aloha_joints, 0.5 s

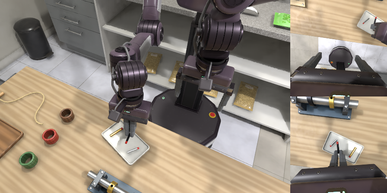R joints 29 -10 -6 79 -35 -99 35, 601 -74 57, 20 4 -98, 15 -99 -1, 5. L joints 110 24 -108 97 -79 17 161, 486 86 172, 0 0 -100, 0 -100 0, 110. Torso joints 760. Camera 869 102 610, -58 -27 -77, -42 91 0
[1.925, 0.426, -1.881, 1.689, -1.374, 0.298, 2.813, 1.00, 0.511, -0.167, -0.103, 1.385, -0.615, -1.729, 0.613, 0.05, 0.760]

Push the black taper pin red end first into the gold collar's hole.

[1.925, 0.425, -1.881, 1.689, -1.374, 0.298, 2.813, 1.00, 0.518, -0.029, -0.209, 1.473, -0.856, -1.487, 0.330, 0.00, 0.760]
